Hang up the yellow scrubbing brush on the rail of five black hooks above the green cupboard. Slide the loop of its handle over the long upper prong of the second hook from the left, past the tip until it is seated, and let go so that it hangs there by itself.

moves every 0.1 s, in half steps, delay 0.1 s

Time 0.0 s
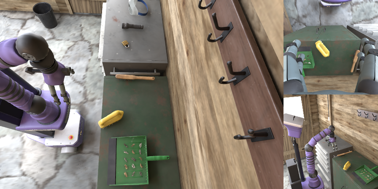C566 R432653327501600500496500600126t518426647i518574647m482574647r482426647e361634329

hold
R502504500498498500500t500506500i500494500m500494500r500506500
R506512500495496497500t500512500i500489500m500489500r500511500
R511524497487494493500t500511500i500489500m500489500r500511500
R517536496480490489500t500509499i500489499m500489499r500511499
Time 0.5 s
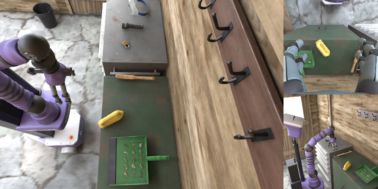C566 R433654327502600498494502600119t518432647i518568647m482568647r482432647e361634329

R523546498476486488500t500506500i500489500m500489500r500511500
R528554495475484485500t500505500i500489500m500489500r500511500
R530558495473482485500t500506500i500488500m500488500r500512500
R528558495471482484500t500507500i500489500m500489500r500511500
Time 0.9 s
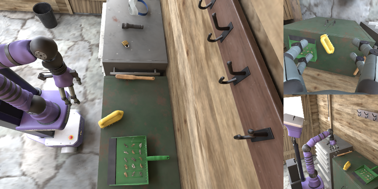C566 R439666325513597480484522596093t518443647i518552647m482552647r482448647e355634330

R530558495471484482500t500508500i500489500m500489500r500511500
R528556495471484482500t500508500i500488500m500488500r500512500
R528556495471482484500t500508500i500488500m500488500r500512500
R528558495473482485500t500509500i500488500m500488500r500512500
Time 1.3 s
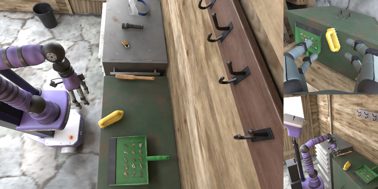C566 R445677323526589463477543588073t518452647i518541647m482541647r482459647e349635330

R528560495473484483500t500509500i500495500m500495500r500505500
R529558493471484482500t500511500i500495500m500495500r500505500
R529558493471484484500i500499500m500499500r500501500
R527558492471484484500t500509498i500483496m500483496r500517496
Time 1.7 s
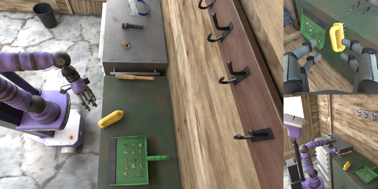C566 R453691321544573448473566570050t518465647i518531647m482531647r482469647e347635331

R525556492473482485500t500502500i500499500m500499500r500501500
R521554491473482485500t500504499i500496499m500496499r500504499
R518548488473484485500t500501501i500507502m500507502r500493502
R513542489475486485500i500504501m500504501r500496501
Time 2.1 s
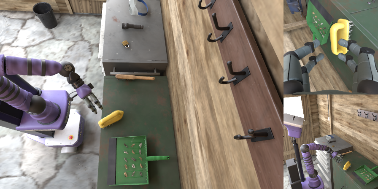C566 R459703319558556441474582551039t518470646i518525646m482525646r482475646e350635332

R510532492480488489500
R508522494487492493500
R503510497495496497500
R500502498499498498500
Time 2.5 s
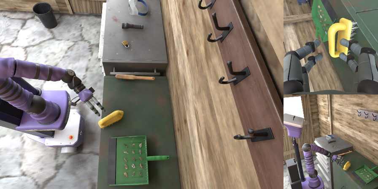C566 R461710317566543439476590538042t518471647i518528647m482528647r482472647e355634333

hold
hold
hold
R507502496
R515504489
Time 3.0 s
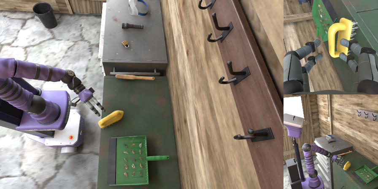C566 R461710317567543439477590537042t518471647i518528647m482528647r482472647e356634333

R523510481500500502500
R529512476
R531514475
R526514478
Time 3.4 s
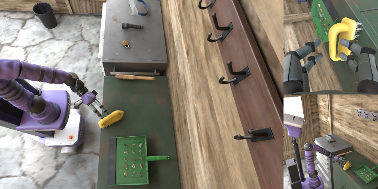C566 R466712314567543439476590537042t518471647i518528647m482528647r482472647e361634333

R519512484
R511508490
R505502495
hold
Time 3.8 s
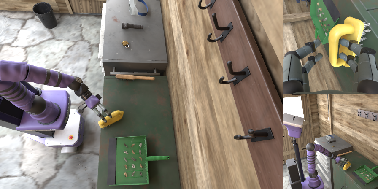C566 R470714310567543439476590537042t518471647i518528647m482528647r482472647e367634332

hold
R500502500t500503500i500497500m500497500r500503500
R500506500t500509500i500494500m500494500r500506500
R500506500t500505500
R500506500t500505500i500494500m500494500r500506500
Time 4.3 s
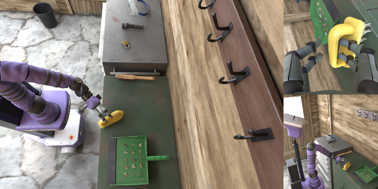C566 R471715310567543439476590537036t518474647i518526647m482526647r482474647e368634332

Ri500498499m500498499r500502499
Rt500510497i500487496m500487496r500513496
Rt500502500i500497500m500498500r500503500
Rt500504501i500497501m500497501r500503501
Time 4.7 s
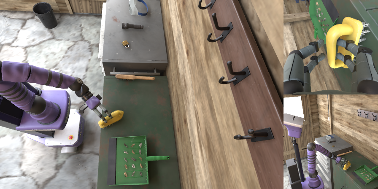C566 R471716310567543439476590537023t518480646i518520646m482520646r482480646e368634332

Rt500499501i500501501m500500501r500499501
Rt500515494i500479491m500478491r500521491
Rt500527485i500462477m500461477r500538477
Rt500533479i500456468m500454467r500544468
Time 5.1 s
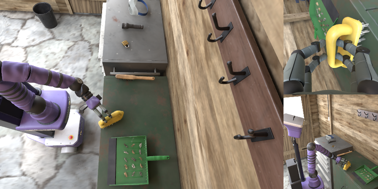C566 R471716310567543439476590537015t518484646i518515646m482516646r482485645e368634332

Rt500531481i500458470r500543470
Ri500459471m500457469
hold
hold
R500496500
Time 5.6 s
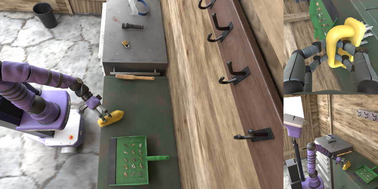C566 R471716310567543439476590537010t519487644i518513644m482514645r482487644e368634332

R500486500e500488500
R500474500e502472500
R500460500e500462500
R498450500e494458500
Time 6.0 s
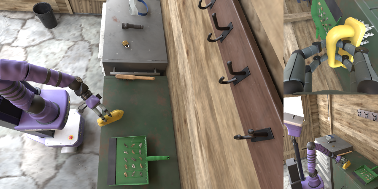C566 R471711310567543439476590537010t519487644i518512644m482514645r482487644e368631332

R500448502e492456500
R500452500e496458501
R500456500e500460502
R498458500e502460500
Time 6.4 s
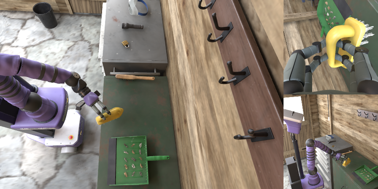C566 R471700310567543439476590537010t519487644i518512644m482514645r482487644e367622332

R500460500e502458499
R500460500e502460500
R500458500e500460500
R500458500e500460500
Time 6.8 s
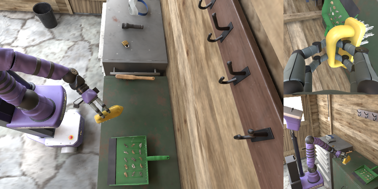C566 R471691310567543439476590537010t519487644i518512644m482514645r482487644e367612332

R500460500e502460500
R498462500e502460500
R498468500e506460500
R500478500e511468499
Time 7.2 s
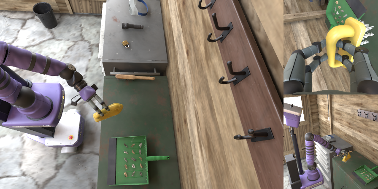C566 R471683310567543439476590537010t519487644i518512644m482514645r482487644e367603332

hold
hold
hold
hold
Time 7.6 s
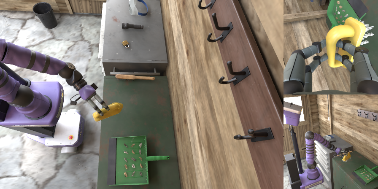C566 R471681310567543439476590537010t519487644i518512644m482514645r482487644e369599332

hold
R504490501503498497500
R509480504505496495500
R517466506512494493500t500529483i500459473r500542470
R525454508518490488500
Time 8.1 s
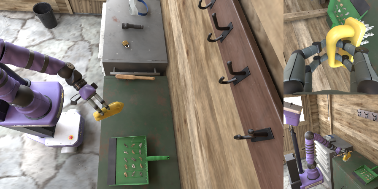C566 R472679310568543441477589538010t519487644i518512644m482514645r482487644e367599332

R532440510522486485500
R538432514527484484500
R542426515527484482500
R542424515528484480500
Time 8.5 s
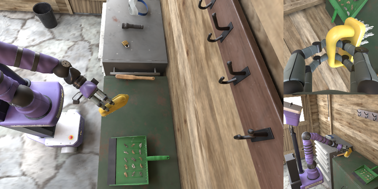C566 R479667313578544455482584551010t519487644i518512644m482514645r482487644e358599332

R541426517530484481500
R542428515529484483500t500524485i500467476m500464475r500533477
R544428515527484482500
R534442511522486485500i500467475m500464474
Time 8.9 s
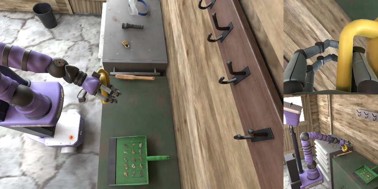C566 R489651317588540475486573567000t519494642i518503641m482506642r482497640e355599332

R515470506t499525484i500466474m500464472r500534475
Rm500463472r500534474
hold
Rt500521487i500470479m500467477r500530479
